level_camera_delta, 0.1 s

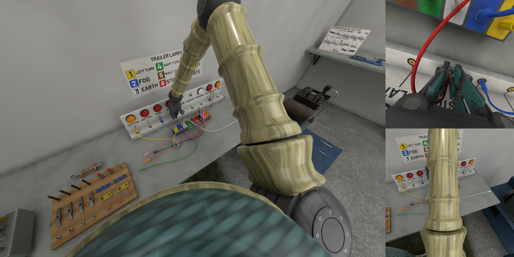R -147 679 726, -19 95 27, -83 0 -56, 11. Base. Head -26 49. Camera 745, 0 76 66, 100 0 0

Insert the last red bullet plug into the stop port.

R500510498500500500489 E501500
